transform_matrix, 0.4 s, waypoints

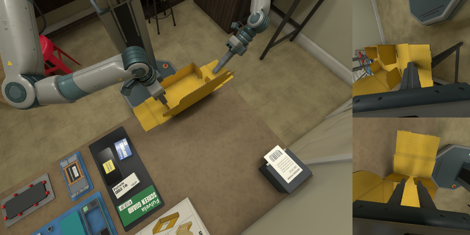R 496 -91 78, 3 16 -99, -100 0 -3, 36. L 489 227 19, 0 -71 -70, 0 70 -71, 0. Base. Camera 834 -189 718, -33 15 -93, 54 84 -6
right matrix: 0.010 -0.999 0.032 0.496 -0.987 -0.004 0.158 -0.091 -0.158 -0.033 -0.987 0.078; gripper: 0.036
left matrix: -1.000 -0.001 0.002 0.489 -0.002 0.702 -0.712 0.227 -0.001 -0.712 -0.702 0.019; gripper: 0.000
base: 0.000 0.000 0.000

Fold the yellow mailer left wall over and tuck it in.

right matrix: 0.009 -0.999 0.032 0.497 -0.987 -0.004 0.159 -0.090 -0.158 -0.033 -0.987 0.061; gripper: 0.016
left matrix: -1.000 -0.002 0.003 0.447 -0.004 0.708 -0.706 0.302 -0.001 -0.706 -0.708 0.020
